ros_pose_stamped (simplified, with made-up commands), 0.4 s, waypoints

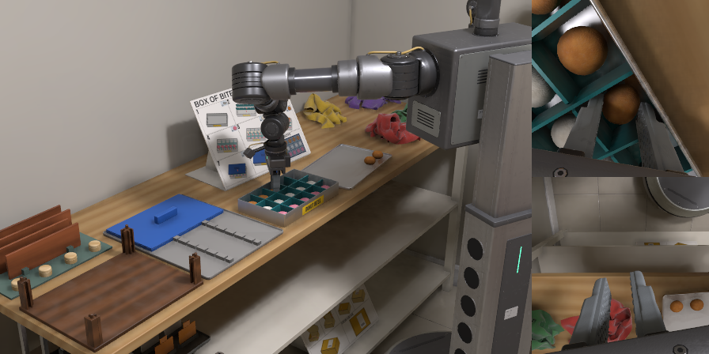R 381 -280 317, 1 0 -100, -62 78 0, 20. L 410 439 29, 0 0 -100, 94 -33 0, 32. Camera -1438 1388 991, 82 -41 -41, -45 -89 -1
right_pose: {position: {x: 0.3808, y: -0.2795, z: 0.3171}, orientation: {x: -0.330, y: 0.944, z: 0.001, w: 0.004}}
right_gripper: {position: 0.0199}
left_pose: {position: {x: 0.4097, y: 0.4391, z: 0.0290}, orientation: {x: -0.815, y: -0.579, z: 0.000, w: 0.000}}
left_gripper: {position: 0.0319}

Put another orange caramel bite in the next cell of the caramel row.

right_pose: {position: {x: 0.3809, y: -0.2795, z: 0.3170}, orientation: {x: -0.330, y: 0.944, z: 0.001, w: 0.004}}
left_pose: {position: {x: 0.4096, y: 0.4391, z: 0.0285}, orientation: {x: -0.815, y: -0.580, z: -0.001, w: 0.000}}
left_gripper: {position: 0.0369}
